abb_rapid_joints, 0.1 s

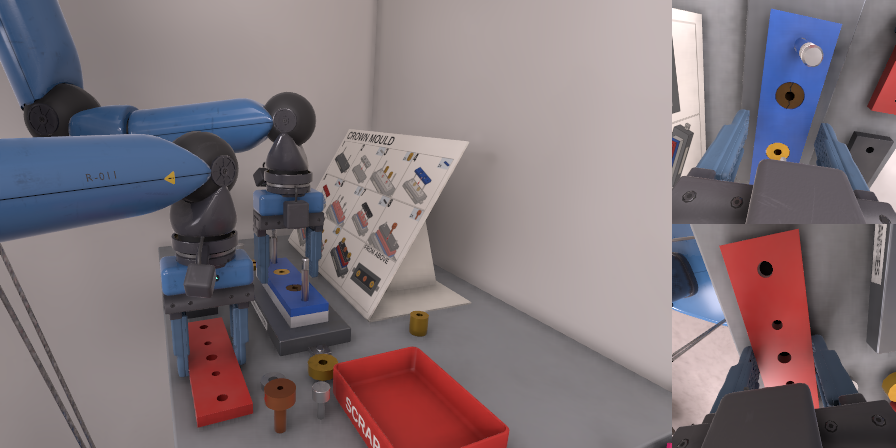R joints -30 -13 104 0 -91 -61, 315 -81 877, 0 0 -100, 100 1 0, 54. L joints -26 8 90 0 -98 -64, 446 37 925, -1 0 -100, -100 0 1, 68. Torso joints 831. Base. Camera 269 -539 1159, 39 88 -26, 92 -40 3
T_ROB_R: MoveAbsJ [-29.9,-13.2,104.0,-0.1,-90.8,-60.6], vmax, fine, tool0;
T_ROB_R: g_MoveTo 53.9;
T_ROB_L: MoveAbsJ [-26.0,8.3,89.7,0.0,-98.4,-64.0], vmax, fine, tool0;
T_ROB_L: g_MoveTo 67.9;
Set_torso [830.7];
Set_base [0.0,0.0,0.0];

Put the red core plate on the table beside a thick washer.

T_ROB_R: MoveAbsJ [-29.9,-13.2,103.8,-0.1,-90.6,-60.6], vmax, fine, tool0;
T_ROB_R: g_MoveTo 39.6;
T_ROB_L: MoveAbsJ [-26.0,8.0,87.9,-0.1,-95.8,-63.9], vmax, fine, tool0;
